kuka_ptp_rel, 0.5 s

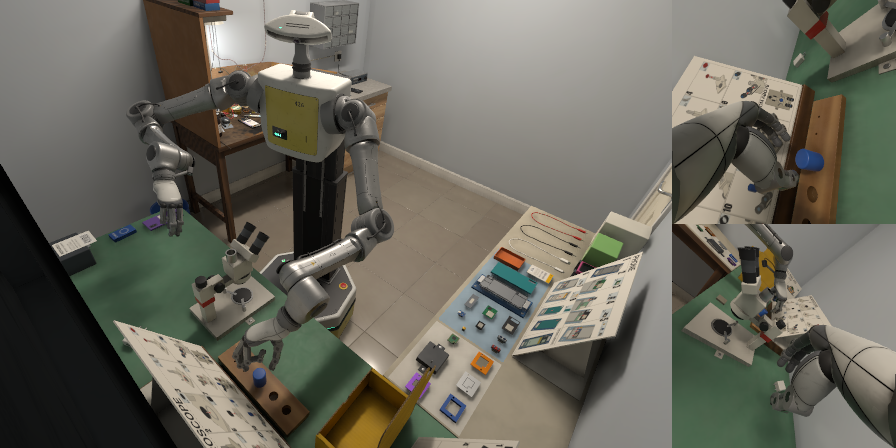R joints 45 62 -60 127 35 -43 23, 606 -135 209, 35 5 -93, 49 84 23, 41, tips 14 22 134, 26 79 135, 7 79 135, -11 44 71. L joints 41 37 -23 72 64 -57 -52, 798 327 100, 33 11 -94, -49 87 -7, 47, tips 13 -19 134, 26 -82 135, 7 -82 135, -11 -43 71. Torso joints 790. Base. Camera 1176 669 956, -72 -31 -62, -45 89 7

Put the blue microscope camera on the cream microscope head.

R: PTP_REL {A1 -0.71, A2 0.47, A3 -0.06, A4 -0.31, A5 0.33, A6 1.29, A7 -0.48}
R: GRIP(41.1)
L: PTP_REL {A1 0.28, A2 -0.21, A3 -0.12, A4 -0.68, A5 0.26, A6 0.00, A7 -0.47}
